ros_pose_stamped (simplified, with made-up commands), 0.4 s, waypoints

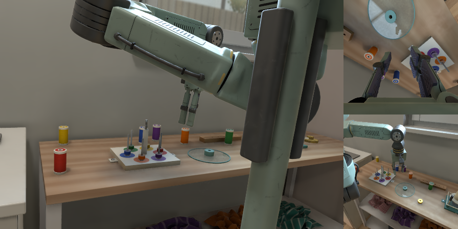R 578 -37 121, 13 6 -99, -66 75 -4, 42. Base. Camera -125 406 280, 86 -47 -18, -46 -88 9
pose: {position: {x: 0.5782, y: -0.0373, z: 0.1207}, orientation: {x: -0.357, y: 0.932, z: 0.003, w: 0.069}}
gripper: {position: 0.0422}
base: {forward: 0.0000, left: 0.0000, turn_left: 0.000}

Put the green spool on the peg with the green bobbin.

pose: {position: {x: 0.6246, y: -0.1999, z: 0.1069}, orientation: {x: -0.521, y: 0.853, z: -0.003, w: 0.017}}
base: {forward: -0.0001, left: -0.0002, turn_left: 0.000}
